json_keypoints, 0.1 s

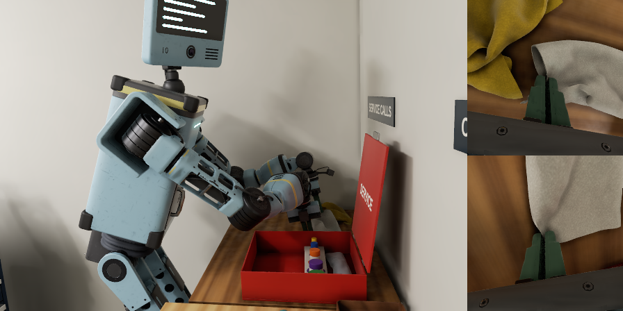R 504 44 784, 19 -2 -98, 97 -17 19, 3. L 583 234 821, 22 -17 -96, -18 -98 13, 3. Base. Camera 285 -1179 1285, -2 99 -16, 100 1 -6
{"right": {"points": [481.5, 46.1, 901.6, 493.1, 46.2, 781.6, 515.7, 42.2, 786.1]}, "left": {"points": [555.8, 255.1, 935.6, 580.7, 223.3, 822.1, 584.7, 245.5, 819.0]}, "base": [0.0, 0.0, 0.000]}

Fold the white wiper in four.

{"right": {"points": [481.0, 46.6, 901.7, 488.7, 47.4, 780.9, 519.1, 42.0, 786.9]}, "left": {"points": [555.8, 255.0, 935.6, 580.5, 221.8, 822.3, 585.0, 246.9, 818.8]}, "base": [0.0, -0.1, 0.000]}
